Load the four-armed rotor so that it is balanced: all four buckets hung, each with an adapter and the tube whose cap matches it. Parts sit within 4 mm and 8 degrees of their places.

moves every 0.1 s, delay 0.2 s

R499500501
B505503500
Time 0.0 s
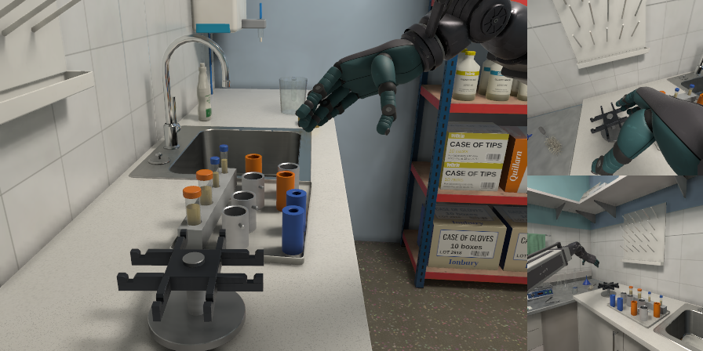C522 R523537398459567438418503557093t515490622i521603619m504605623r487605619l472601598e589514425

B515510500
B527518500
B534523500
B533522500
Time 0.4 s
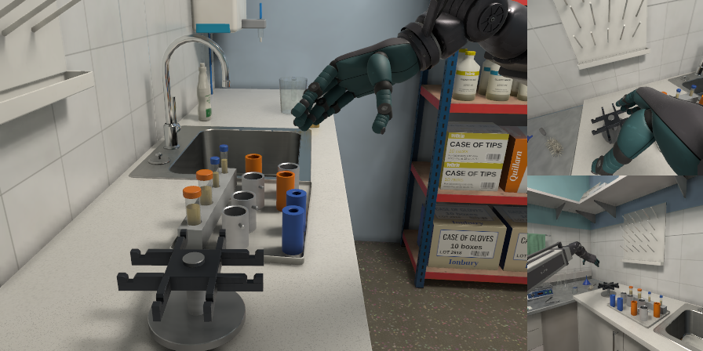C522 R520536396459567438418502557093t515490622i521603619m504605623r487605619l472601598e586514423

B522514500
hold
hold
hold
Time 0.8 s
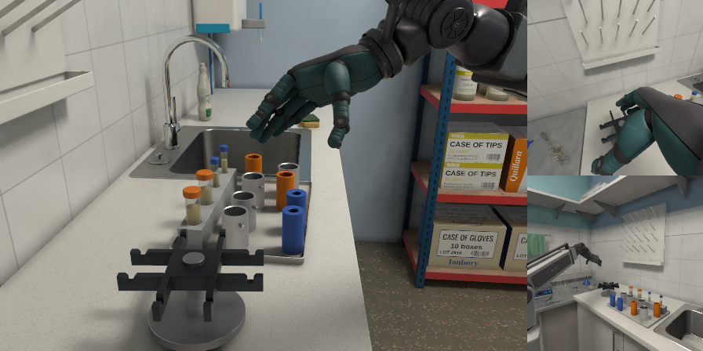C522 R506537387460568439418503557093t515490622i521603619m504605623r487605619l472601598e574514415

hold
hold
hold
R499500502
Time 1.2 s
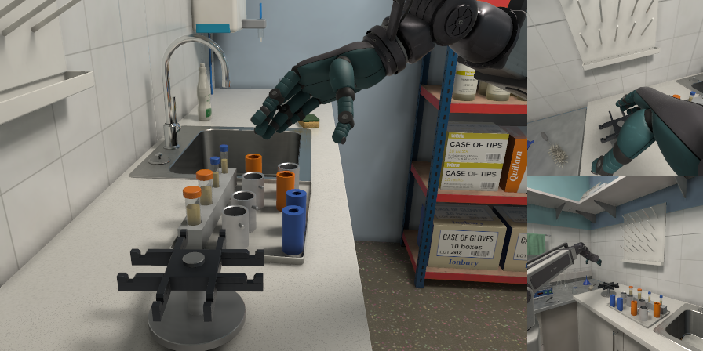C522 R508537388459567438418502557093t515490622i521603619m504605623r487605619l472601598e574514415

hold
hold
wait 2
Ri501500500r500495501l500499500
Rm501500500r500474502l501486506
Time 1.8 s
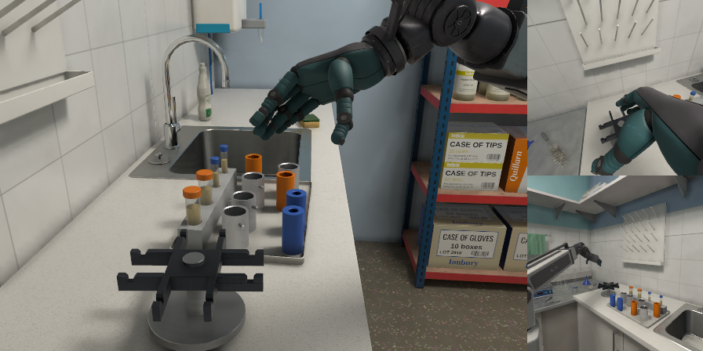C522 R508537388459567438418502557093t515490622i521603619m504605623r487605619l472601598e574514415

Ri502500500m502500500r501442487l504458504
Rm502500500r503437465l508440486
Rr504458462l508449469
Rr503483471l506473471
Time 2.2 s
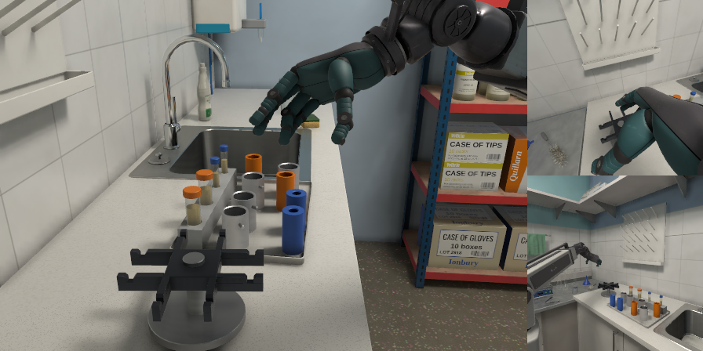C522 R508537388459567438418502557093t515490622i523603619m505605623r487561616l474572605e574514415

Rl503493484
Rr500499495l502498496
Rt500503500i500498501m500497500r500499497l502499496
R499499502t500507500i500494502m500493500
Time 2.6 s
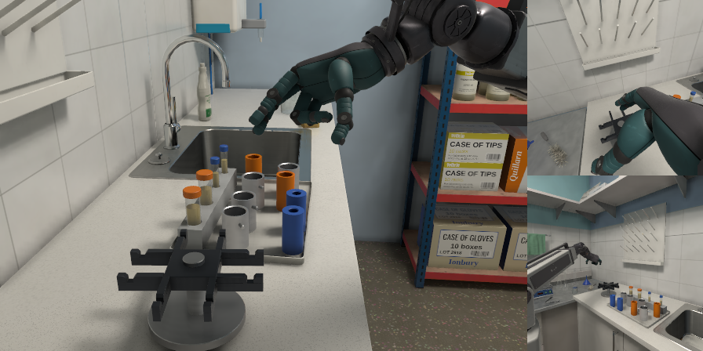C522 R508537388459567438418502557093t515490622i523603619m506605623r491532580l481533574e574514415

R499498502t500510500i500492503m500491500
Rt500510500i500490503m500490500
Rt500510500i500490502m500489500
Rt500509500m500494500
Rt500508500m500496500r500500499l501500499
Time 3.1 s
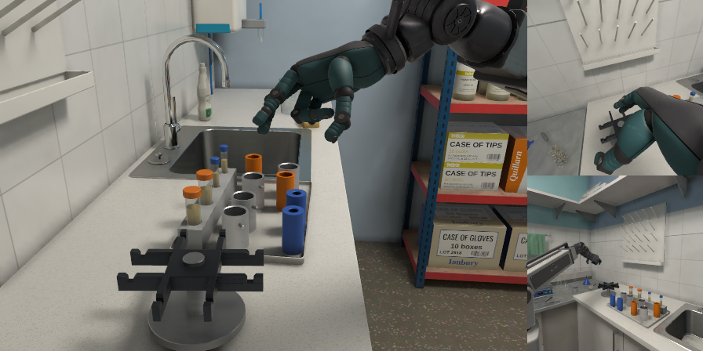C522 R508536388459568439418502557080t515500622i523595622m506596623r491531578l482532571e574514415

Rt500497500i500498500m500499500l501501500
Rt500498500i500497500m500496500
R498500502t500501500
hold
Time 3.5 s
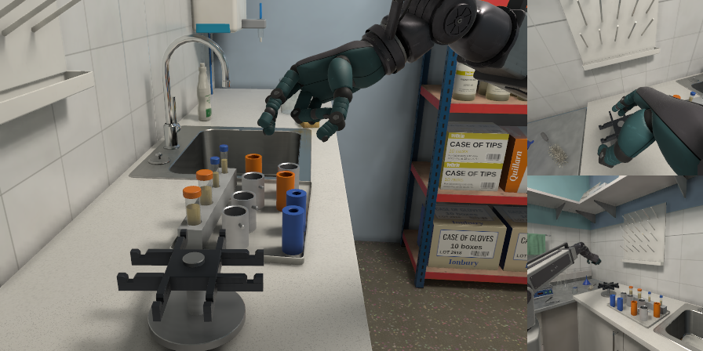C522 R508536388459567438418502557065t515508622i523588623m506589623r491531578l482532570e574514415

Rt500507500i500496501m500496500
Rt501517498i500491500m500491499r500499496l501499497
Rt500501500i500501500m501500500r499500500l500500501
R499500502t500495500m500503500r500500501l500500501
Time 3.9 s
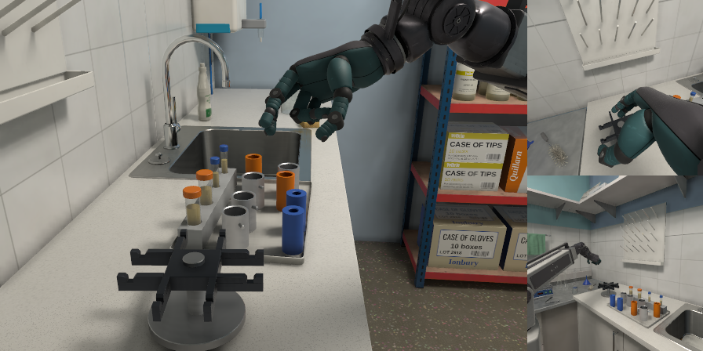C522 R508536388459567438418502557060t515510622i523584623m506585623r491531578l482532570e573514415

R498501503501499500500
R496503505503498500500m500502500
R494508508507496499500
R491513513511493499500
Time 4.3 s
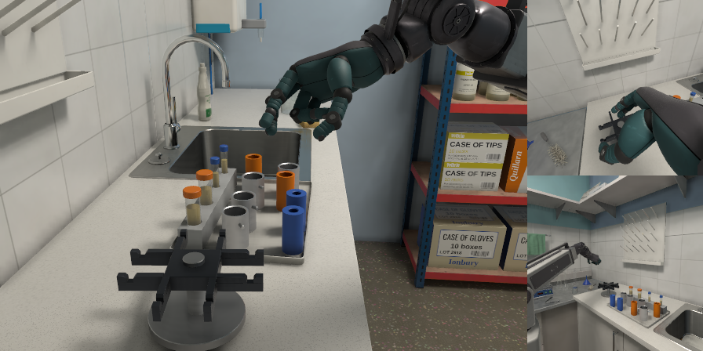C522 R508536389459568439418502557058t515511622i523585623m506584623r491531578l481532570e573514416

R488517517515490499500
R485520522519487499500
R484524527522484499500
R483527532523482498500
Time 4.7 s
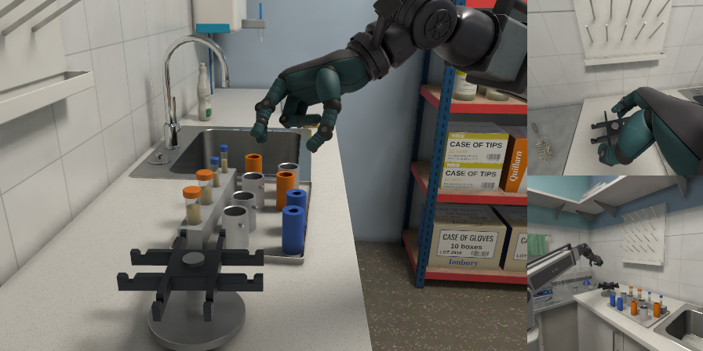C522 R505542393466577446413495548060t515510622i523585623m506585623r491531578l481532570e569516419

R483528536524481498500
R482529539525479498500
R483530542526477499500
R483530544525476499500
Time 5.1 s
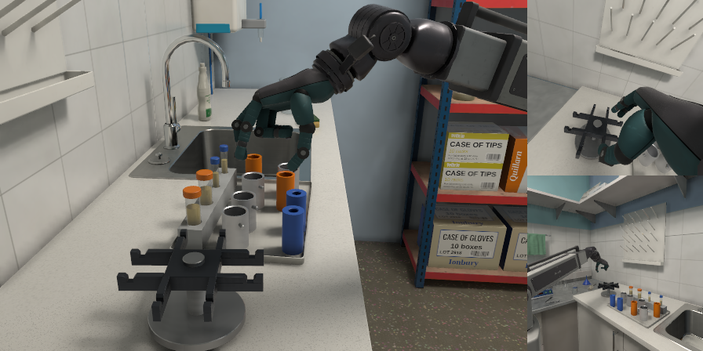C522 R498553406478592467404485522060t515510622i523585623m506585623r491531578l481532570e560520427

R484529545524476499500
R485527544522477500500
R487525543521478500500
R488523540519479500500
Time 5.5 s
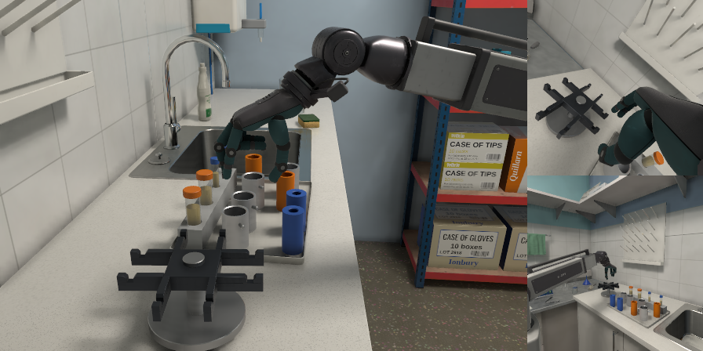C522 R492566425486599496402485483060t515510622i523585623m506585623r491531578l481532570e549526439

R490519536516481500500
R491516532513484500500
R493513526511487501500
R495510519508491501500
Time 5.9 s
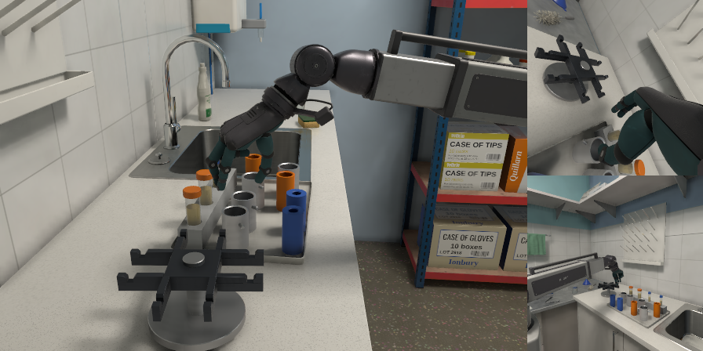C522 R487575442484597518412494452060t515510622i523585623m506585623r491531578l481532570e542532451

R497506512505494500500
R498503506
hold
hold
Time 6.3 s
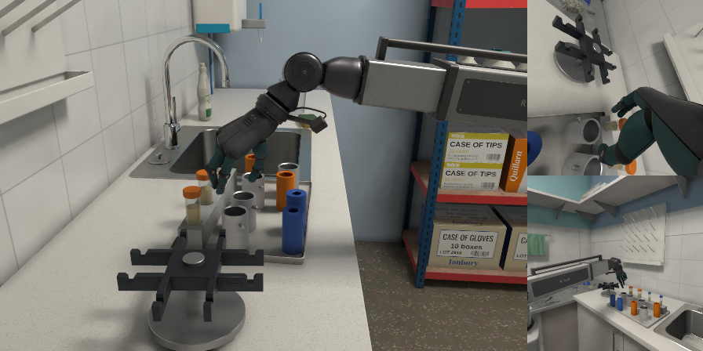C522 R484579451479594527420500440060t515510622i523585623m506585623r491531578l481532570e539535457

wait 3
R500500500
hold
hold
R499506502500500501500
R499512502
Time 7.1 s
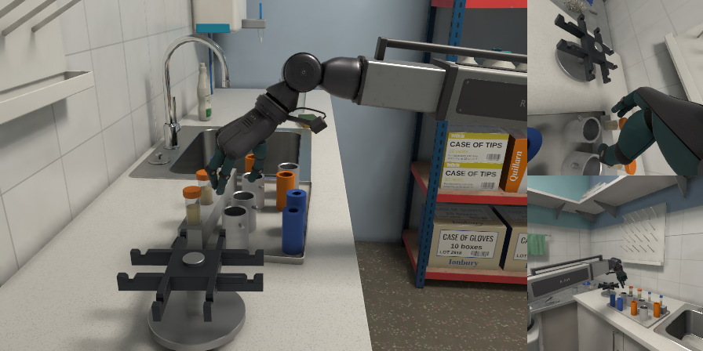C522 R484580451480594527421500439060t515510622i523585623m506585623r491531578l481532570e539535457

R499517502
R499518501
R499513501
hold
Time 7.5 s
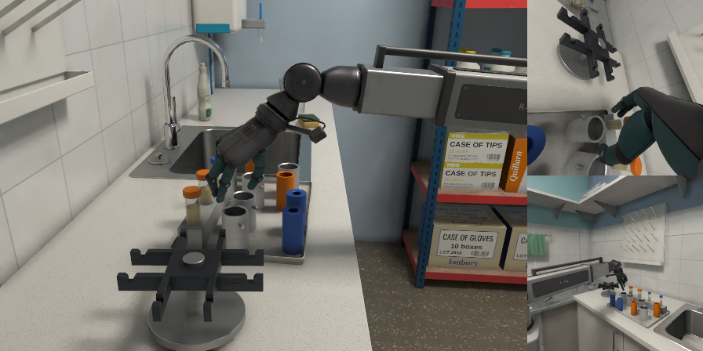C522 R484585451479594527421500439060t515510622i523585623m506585623r491531578l481532570e540539457

hold
hold
R500505501499501500500
R500511501
R499517501
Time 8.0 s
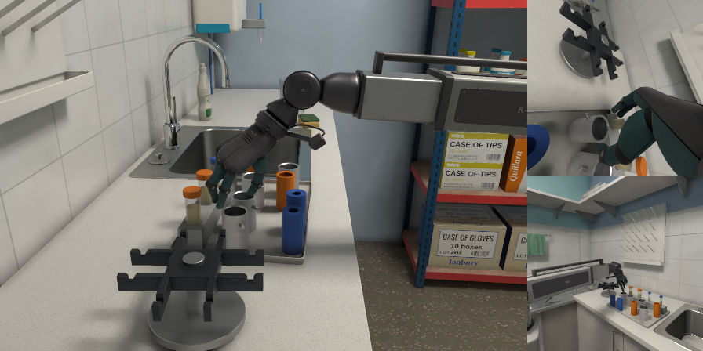C522 R484587451479594527421499439060t515510622i523585623m506585623r491531578l481532570e540541457

R499518500
R499516500
R500513501
R500507501
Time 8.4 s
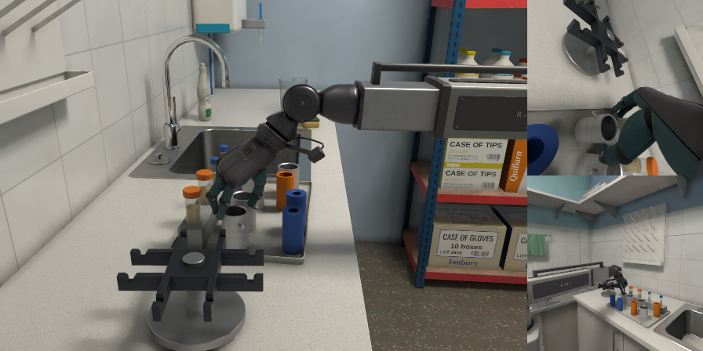C522 R484594451479594527420499440060t515510622i523585623m506585623r491531578l481532570e540546457

hold
hold
Rt500503500i500499500m500497500
Rt500507500i500495500m500493500
Rt500510500i500492500m500490500
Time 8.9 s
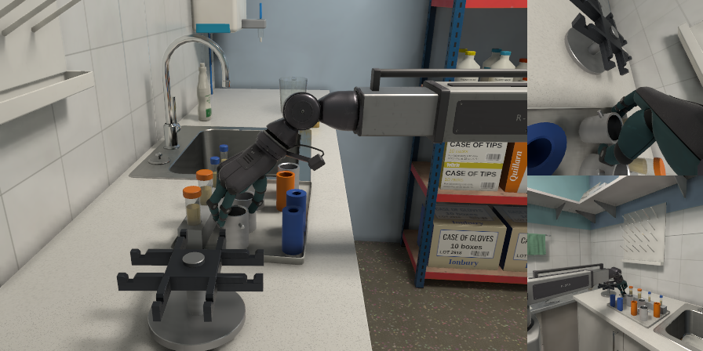C522 R484596451479594527420499440060t515510622i523585623m506585623r491531578l481532570e540549457

Rt499509500i500491500m500495500
Rt499501500i500496500m500499500
R499501501t500504499i500501500m500495499r500500498l501500499
Rt502514497i499497500m500490498r500499496l502499496
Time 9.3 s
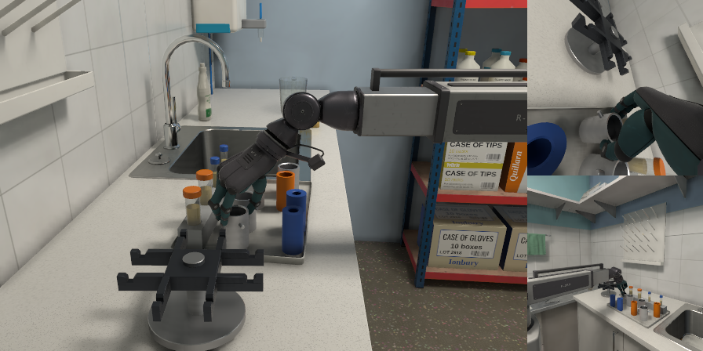C522 R484596451479594527420499440047t515516622i523578623m506579623r491531578l481532570e540549457

Rt503521495i499493500m500487497r500499496
Rt502520495i499492499r500499496l502499496
Rt502522494i499489498m499485496r500499496l502500496
Rr500499496l501500496
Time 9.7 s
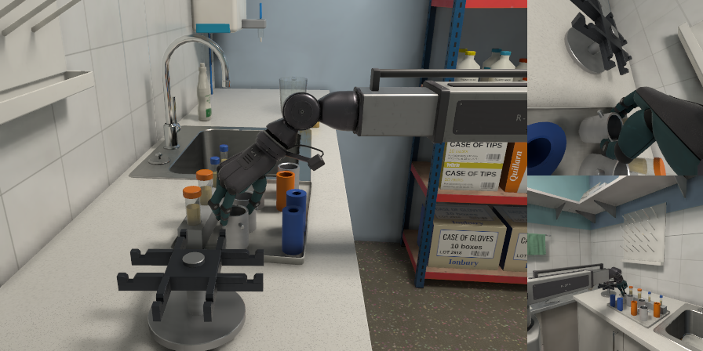C522 R484596451479594527420499440045t516518622i523578623m506578623r492530575l483531567e540549457

Rt501521495r500499496l501499496
Ri500490499r500499496l501499496
R500496501r500499496
R500488501r500499496l500500498
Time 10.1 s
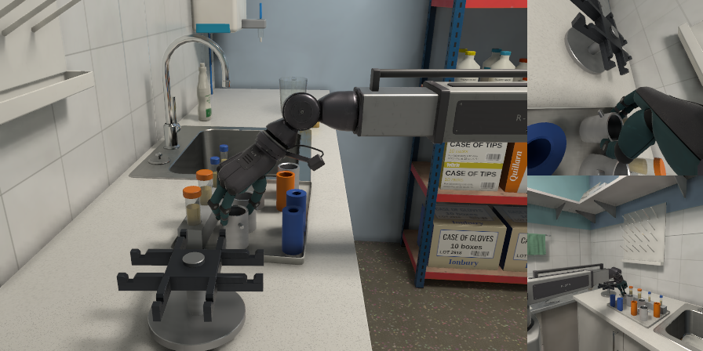C522 R484597451479594527420499440044t516518622i523578623m505577623r492529571l483530561e540549457

R499475499500501500500t501522494r500499496
R499461497
R501453490500503500500r500500497l500501499
R503451480500505500500
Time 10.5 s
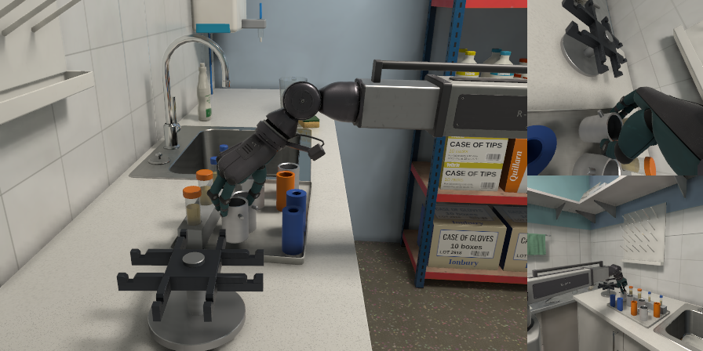C522 R484590451479594527420499441044t516518622i524578623m505577623r492528567l483530558e540545457

R504457468500508500500
R505467458500511500500
R507478451500513500500m501486496r500501498
R508488447500513500500
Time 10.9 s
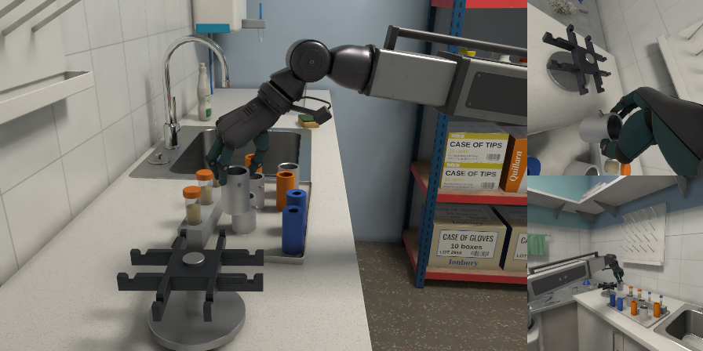C522 R485571441482594529415499448044t516518622i524578623m505577623r492528565l483531557e541529449

R508495445500514500500
R507498444500514500500
R507500446499514500500
R507503449499513501500
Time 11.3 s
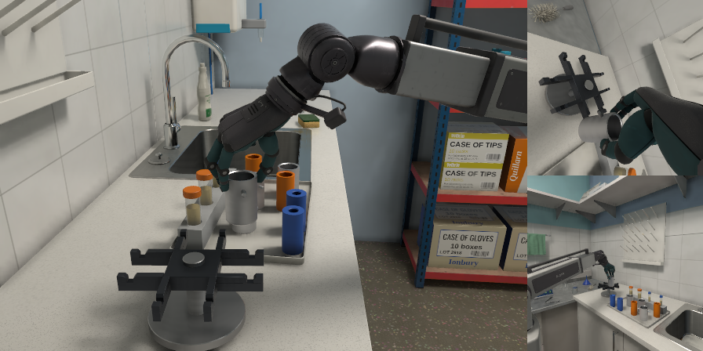C522 R489566419488594532406499466045t516518622i524577623m507577623r492529564l483531557e544524426

R506505459500510500500
R504507472500507500500
R502506485
R501503495499501500500
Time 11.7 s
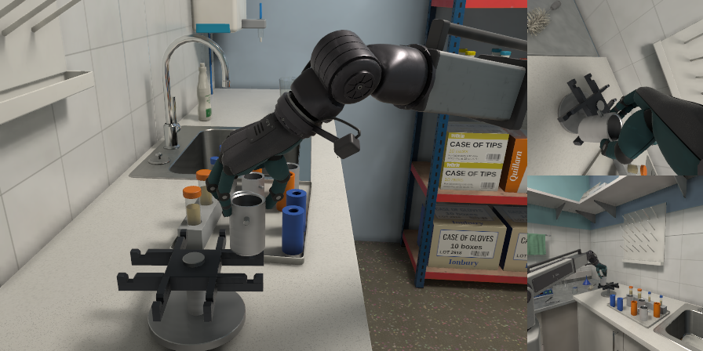C522 R492568399493594533402499482045t516518622i524577623m507577623r492529564l483531557e545525403

hold
hold
R499499501
R499502501501500500500
R500506501502500500500
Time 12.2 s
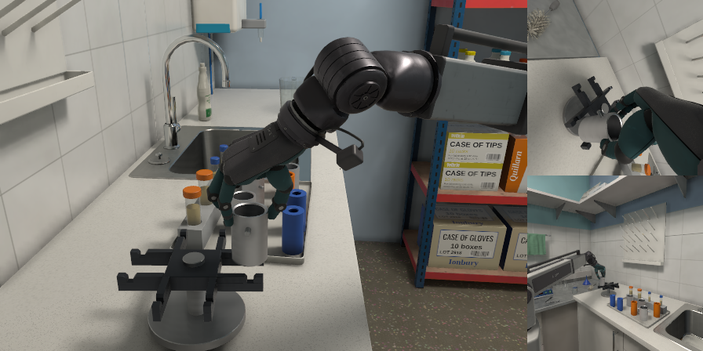C522 R493569396493594533401499484045t516518622i524577623m507577623r492529564l483531557e545527399

R501510501502499500500
R501513501
R500519502
R500526502
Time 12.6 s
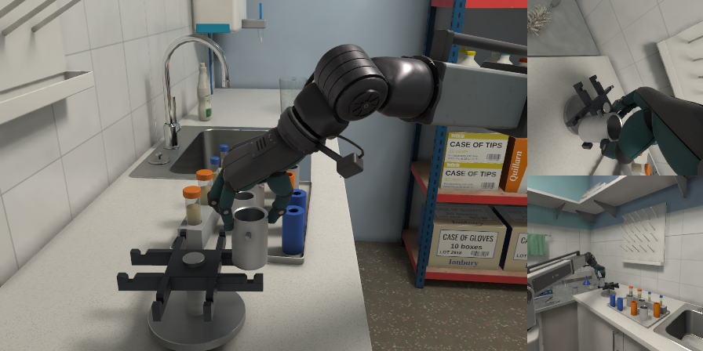C522 R493572396493593535401499483045t516518622i524577623m507577623r492529564l483531557e545529398

R499527501
R500523501
R500517501
R500513501
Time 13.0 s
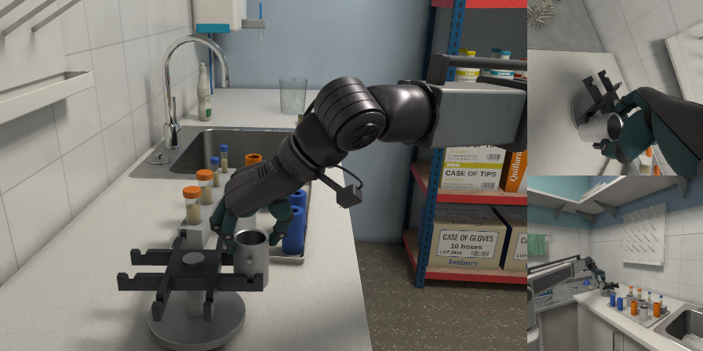C522 R493582397493593535401499483045t516518622i524577623m507577623r492529564l483531557e546537398

R499508501
R499504501
hold
hold
